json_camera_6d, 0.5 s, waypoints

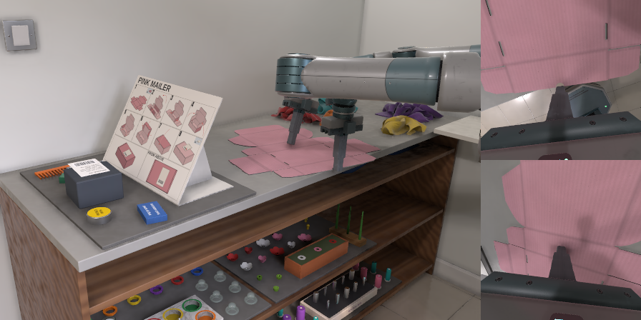R 187 -70 1684, -25 97 5, 85 19 50, 0. L 311 21 1459, -2 94 35, 88 -15 45, 0. Base. Camera 1381, 2 -94 -35
{"right": {"position": [0.187, -0.070, 1.684], "rotation": [-0.469, -0.167, 0.867, 0.847, 0.190, 0.496], "gripper": 0.000}, "left": {"position": [0.311, 0.021, 1.459], "rotation": [-0.469, -0.316, 0.825, 0.883, -0.150, 0.445], "gripper": 0.000}, "base": [0.000, 0.000, 0.000]}

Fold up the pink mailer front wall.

{"right": {"position": [0.187, -0.066, 1.685], "rotation": [-0.469, -0.166, 0.867, 0.848, 0.188, 0.495], "gripper": 0.000}, "left": {"position": [0.309, 0.001, 1.457], "rotation": [-0.458, -0.471, 0.754, 0.883, -0.146, 0.446], "gripper": 0.000}, "base": [0.000, 0.000, 0.000]}
